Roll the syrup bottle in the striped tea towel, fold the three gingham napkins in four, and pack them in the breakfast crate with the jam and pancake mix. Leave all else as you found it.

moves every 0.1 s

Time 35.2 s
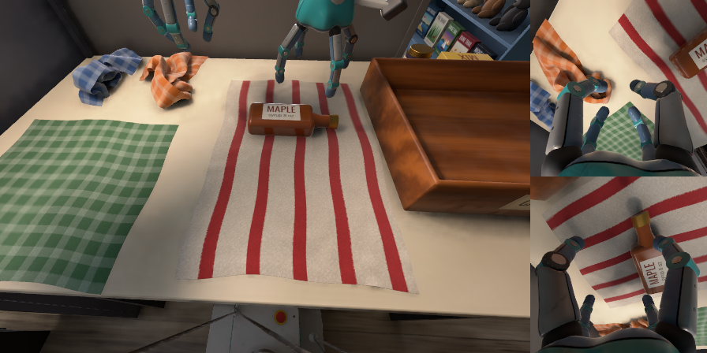C555 R526547345500600508405502469113t500437623i563500624m500563623r437500624e580485294 L472537351501599514600500495044t500529623i528500623m500472623r472500623e413478300 E503554

R515499510502513501500
R515499510502513501500
R515500510503512501500
R514502509503512501500
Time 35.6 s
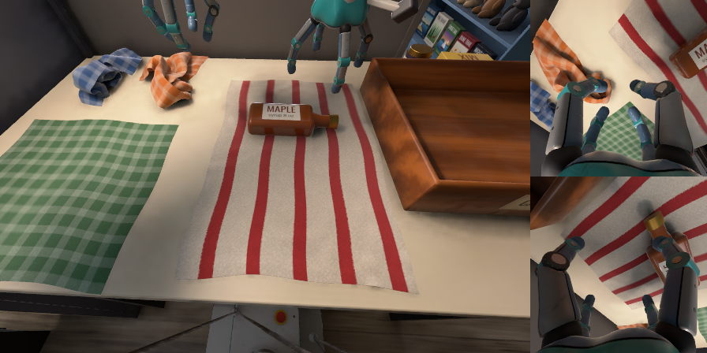C555 R532548350500599512401502487113t500437623i563500624m500563623r437500624e583485293 L472537351501599514600500495044t500529623i528500623m500472623r472500623e413478300 E503554

R513502508502512501500
R512502507502510501500
R510502506502508501500
R507501504501506501500
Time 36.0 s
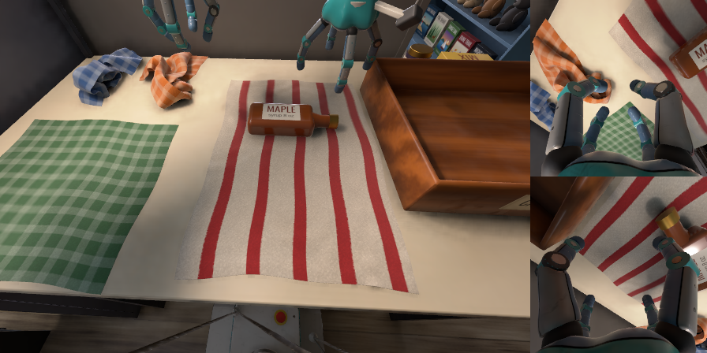C555 R537550353500599514400500502113t500437623i563500624m500563623r437500624e585486293 L472537351501599514600500495044t500529623i528500623m500472623r472500623e413478300 E503554

R504500502500505500500
R502500500
hold
hold
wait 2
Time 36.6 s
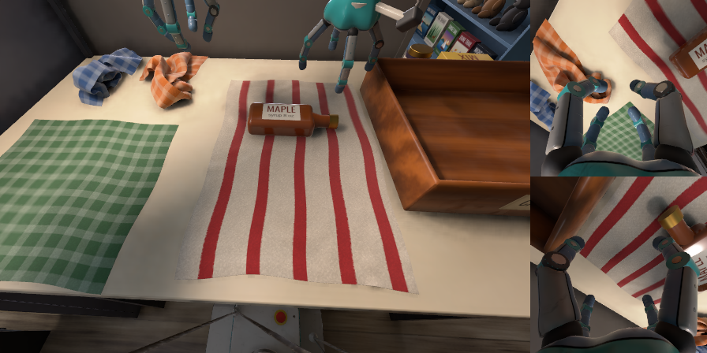C555 R538550354501599514400500505113t500437623i563500624m500563623r437500624e585487293 L472537351501599514600500495044t500529623i528500623m500472623r472500623e413478300 E503554

Rt500499500i505500499m500501500r495500499
Rt500495500i515500496m500504500r487500496
Rt500492500i526500491m500508500r476500492
Rt500492500i526500488m500508500r474500488
hold
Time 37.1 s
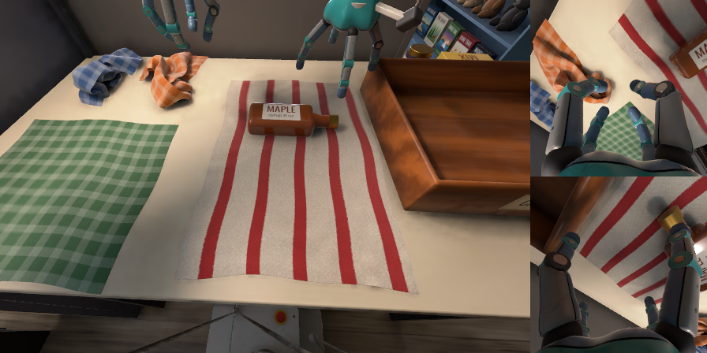C555 R538550354501599513400500505126t500430623i587500616m500570623r415500617e585487293 L472537351501599514600500495044t500529623i528500623m500472623r472500623e413478300 E503554

Ri508500494r489500492
Rt500499500r493500495
Ri503500497
Ri503500497
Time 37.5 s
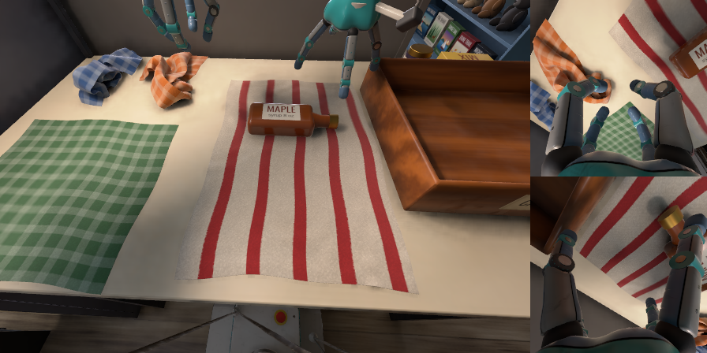C555 R538550354501599513400500505126t500427623i593500611m500572623r404500609e585487293 L472537351501599514600500495044t500529623i528500623m500472623r472500623e413478300 E503554

Ri503500497 Lt500506502i511500503m500493502r489500503
Lt500520504i531500503m500479504r469500503
Lt500533502i554500494m500465502r446500494
Rr498500498 Lt500537498i552500488m500463498r448500488
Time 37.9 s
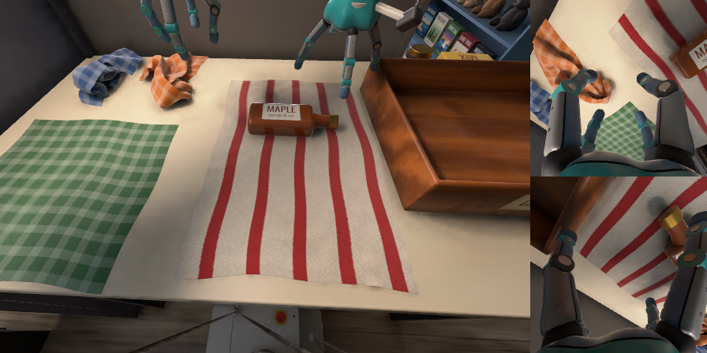C555 R538550354501599514400500505126t500427623i596500609m500572623r405500610e585487293 L472537351501599514600500495078t500546627i554500627m500455627r446500627e413478300 E503554

Li536500486m500473496r464500486
Lt500514497i516500491
Li511500492r489500492
hold
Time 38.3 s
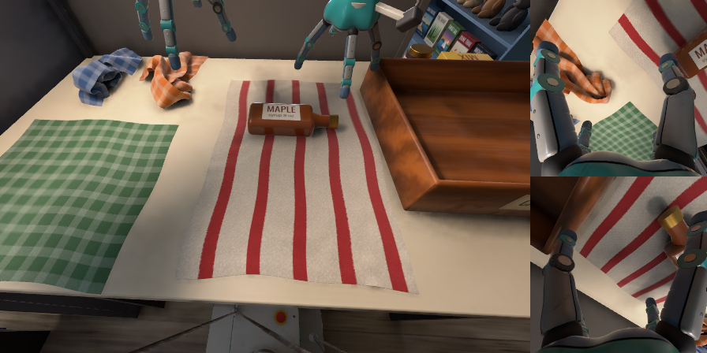C555 R538550354501599513400500505126t500427623i596500609m500572623r405500610e585487293 L472537351501599514600500495126t500573623i590500613m500428623r410500613e413478300 E503554

Rt500504500m500496500r499500499 Lt500495500i506500495m500504500r494500495
R500498500t500512500m500488500 L501499500t500488500m500512500
R500497501501500500500 L503499501t500488500m500512500
R500497502t500510499m500490499 L505499503t500490500m500511500
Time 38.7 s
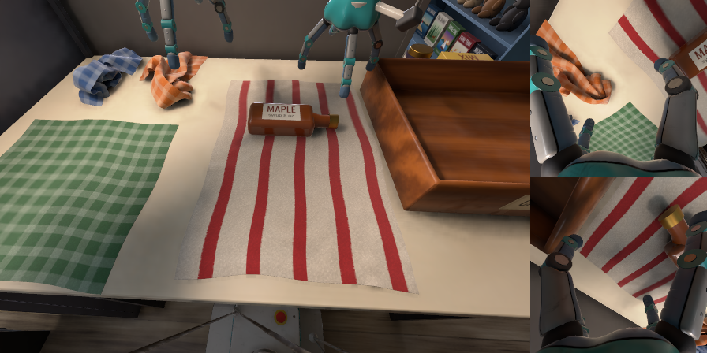C555 R537550354501599514400500505112t500437624i596500609m500563624r406500610e585486293 L473538351501599514600500495111t500563624i595500609m500438623r404500609e414478300 E503554

R501497503t500507499m500490499r498500498 L506500505t500493500m500511500
R501496504t500506500m500489500 L507501506501500500500t500494500m500512500
R501495505t500506500m500488500 L509501507t500495500m500511500
R501495505501500500500t500506500m500488500 L510500508t500494499m500511500
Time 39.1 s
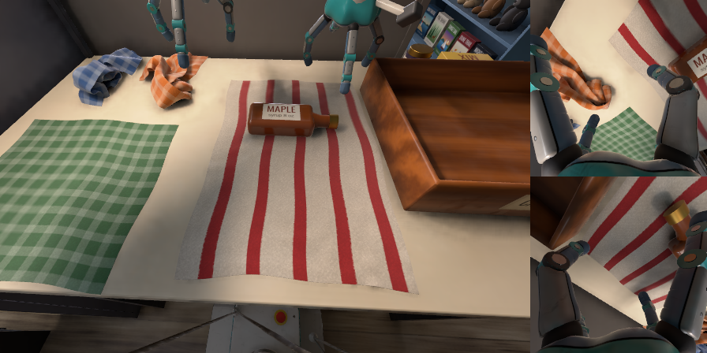C555 R538549356501599514400500505093t500445623i596500609m500551623r406500611e584486293 L476539354501599515600500495091t500555624i596500609m500450623r404500608e418479301 E503554

R501495506t500507500m500488500 L511501509t500493499m500512500
R502495506t500507500m500488500 L510501509501500500500t500492500m500512500
R501495505t500508500m500488500 L510501508t500492500m500512500
R501495505501500500500t500508500m500488500 L510501508t500492500m500512500
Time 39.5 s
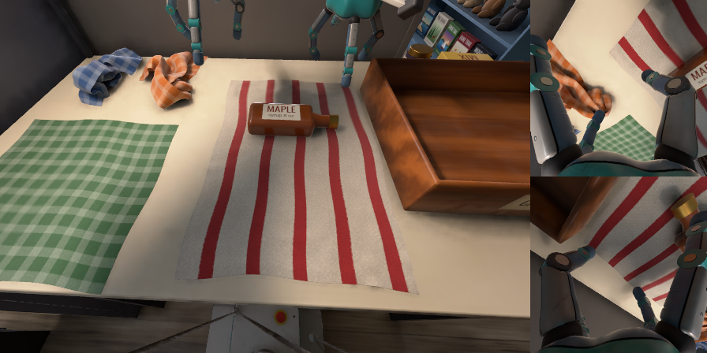C555 R539547359501599515400500505071t500453623i596500609m500538623r406500611e582485294 L481540358501599515600500495069t500546623i596500608m500463623r404500608e425479302 E503554

R501495506t500508500m500488500 L511501509t500492500m500512500
R501495506t500511500m500495500 L511501509501500500500t500488500m500506500
R501495506t500512500m500495500 L510502508t500488500m500505500
R501495506501500500500t500512500m500496500 L510501508t500488500
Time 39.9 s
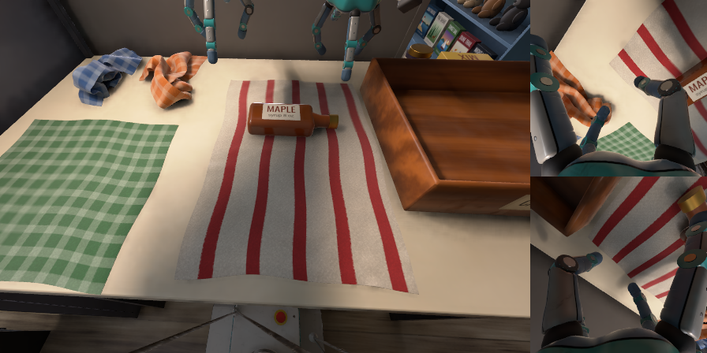C555 R539546362501599516400500505050t500465623i596500609m500528623r406500611e580483294 L485541362501599516600500495047t500534623i596500608m500473623r404500608e433479303 E503554

R501495506t500502500m500496499 L511501509501500499500t500496499m500509498r500500501
R501496505t500508497i498500502m500484494r499500499 L511501509t500487495i497500502m500523490r502500502
R501495505t500503500i501500500m500499500r498500498 L510501508501500500500t500497499i501500500m500503499r500500501
R501495506501500500500t500510497i498500502m500489496r499500499 L510501508t500489497i498500502m500511495r503500503
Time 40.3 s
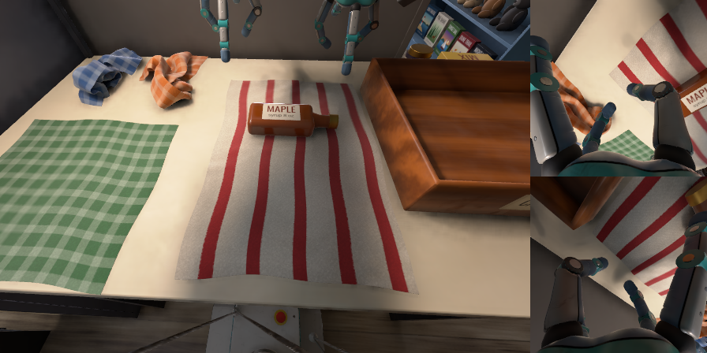C555 R539545365501599516400500505031t500474622i596500609m500518620r406500611e578482295 L490542366501599517600500495021t500522621i595500610m500488619r404500609e442478303 E503554

R501495505t500500502i501500499m500507503r497500497 L510501508t500503503i502500499m500488505r499500499
R501496504t500502500m500498500r498500498 L509501507
R501496503t500498502m500507503r497500497 L507500505501500500500m500489504
R501497502 L505499503
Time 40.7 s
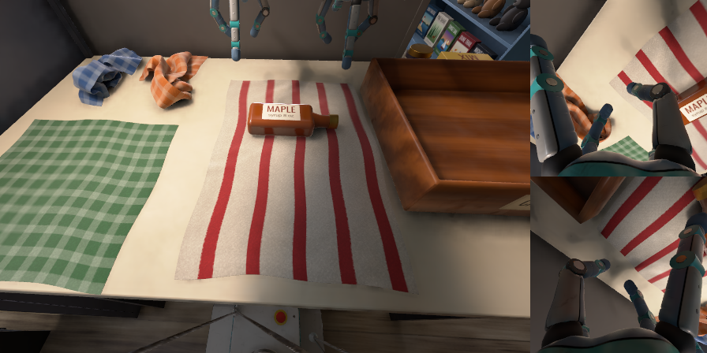C555 R540543367501599517400500505031t500476623i594500610m500520622r407500611e575481295 L493543370501599517600500495033t500524623i597500608m500478623r406500610e453478301 E503554

R500497501m500505501 L503499502r497500497
hold
hold
hold
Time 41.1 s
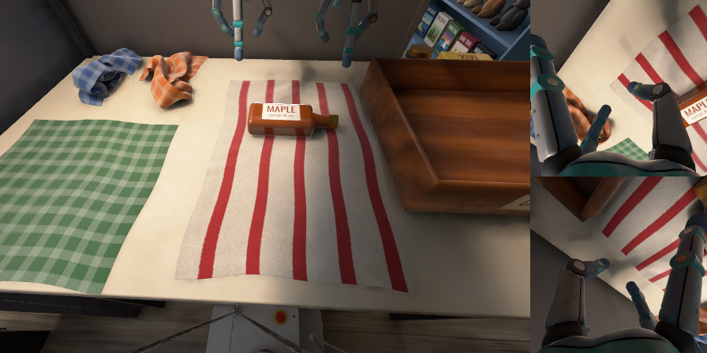C555 R540543367501599517400500505036t500475623i594500610m500525623r407500611e575481295 L494543370501598517600500495036t500525624i597500608m500476623r406500610e456477300 E503554

hold
R500499499 L500499499
R500504499e500508499 L500504499e499505500
R500512499e499520498 L500511499e499511501
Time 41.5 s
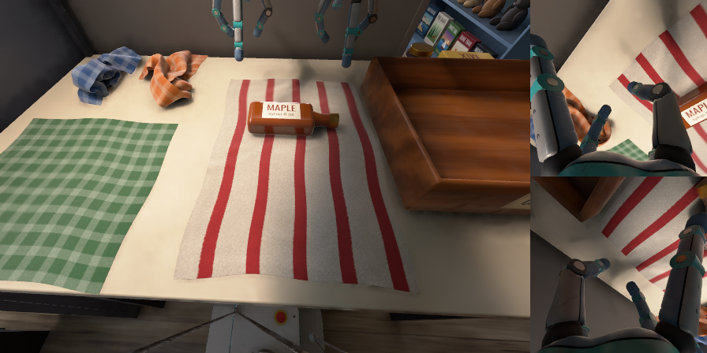C555 R540543368501599517400500505036t500475623i594500610m500525623r407500611e575480295 L494543371501598518600500495036t500525624i596500608m500476623r406500610e456476300 E503554

R500520499e498531497 L500519499e499518501
R500524500e497534497 L500524499e501522500
R500527499e496535497 L500527499e502524500
R500525499e497532497 L500524499e501523500
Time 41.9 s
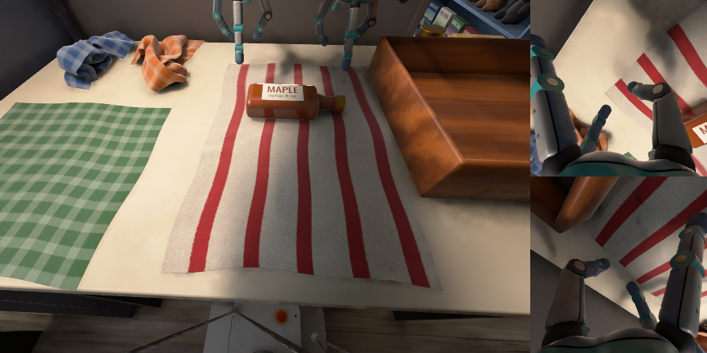C555 R540545367501599517400500505036t500475623i594500610m500525623r407500611e573484294 L494545371501598518600500495036t500525624i596500608m500476623r406500610e457475300 E503554

R500520499e498529498 L500520499e498521502
R500515499e500527499 L500515499e493518504
R500508499e500521499 L500507499e492511504
Re500510499 Le496503502
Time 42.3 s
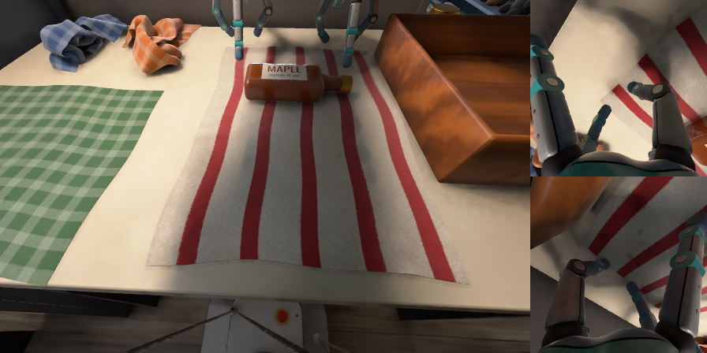C555 R540543367501599517400500505036t500475623i594500610m500525623r407500611e573488294 L494542370501598518600500495036t500525624i596500608m500476623r406500610e454475301 E503555

R500497499501500500500
hold
hold
hold
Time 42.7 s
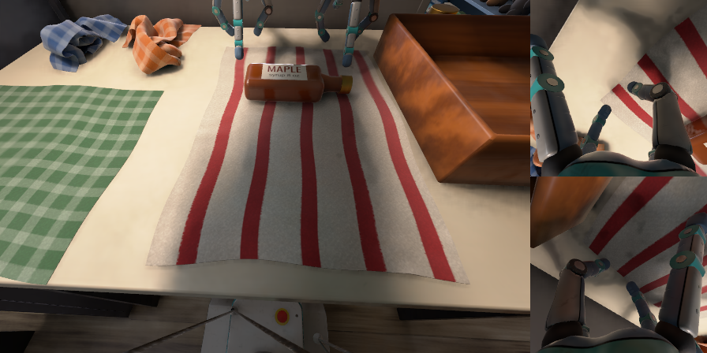C555 R540543367501598518400500505036t500475623i594500610m500525623r407500611e573489293 L494543370501598518600500495036t500525624i596500608m500476623r406500610e454475302 E503554

R500501499499500500500 L499501498499500500500
R500502498498500500500 L498503496498500500500
R499503497497500500500 L497505495497500500500
R499504496496500500500 L496506495497500500500
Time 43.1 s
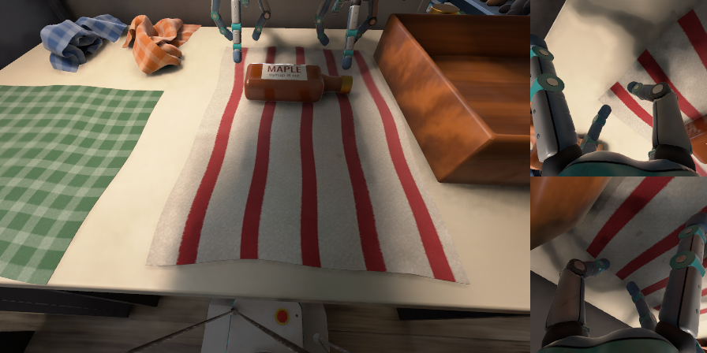C555 R540544367501599514400500505036t500475623i594500610m500525623r407500611e572488294 L493545369501599514600500495036t500525624i596500608m500476623r406500610e455476301 E503554

R500504496496500500500 L496506494497500500500
R500504496496500500500 L496505494497500500500
R500503497497500500500 L496504495497500500500
R500502497497500500500 L497503496497500500500
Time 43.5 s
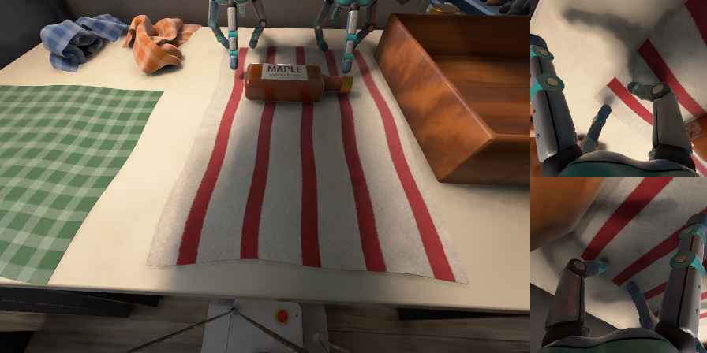C555 R540547366501600509400500505036t500475623i594500610m500525623r407500611e568487294 L492547367501600510600500495036t500525624i596500608m500476623r406500610e455477301 E503554

L499501497
hold
R500499499
hold
L500499499
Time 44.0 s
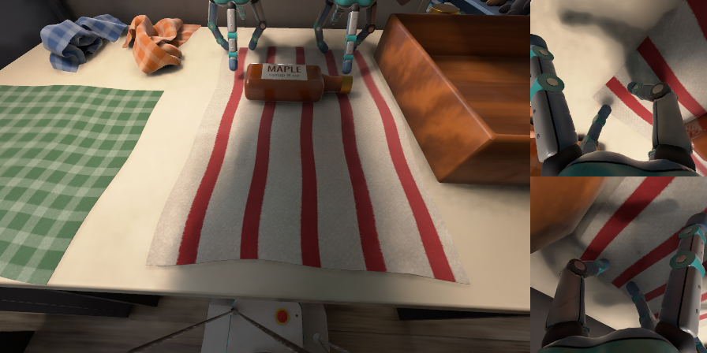C555 R540547365501600507400500505036t500475623i594500610m500525623r407500611e567486294 L491548367501600509600500495036t500525624i596500608m500476623r406500610e457478300 E503554

R500500499 L500500499
R500501499 L500501499
R500501499 L500501499
R500501500 L500501499
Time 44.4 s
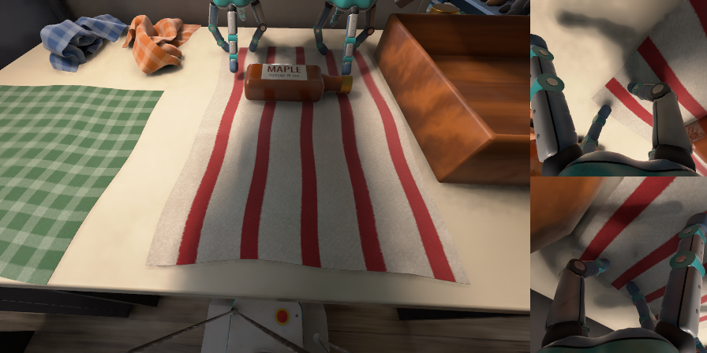C555 R540548365501600507400500505036t500475623i594500610m500525623r407500611e566486294 L492549367501600509600500495036t500525624i596500608m500476623r406500610e458478300 E503554

R500501500 L499502499
R500501499 L500502499
R500502499 L500502499
hold
